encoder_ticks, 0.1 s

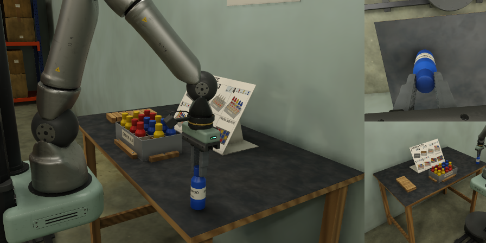R joints 35 12 1 127 0 41 -34, 355 -213 115, 0 0 -100, 0 100 0, 25. Torso joints 523. Base. Camera -97 -867 482, 50 82 -28, 86 -52 1
2450,2186,2065,3495,2043,2511,1666,25,523,0,0,2048

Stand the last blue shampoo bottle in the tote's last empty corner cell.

2429,2154,2072,3490,2042,2548,1694,0,523,0,0,2048
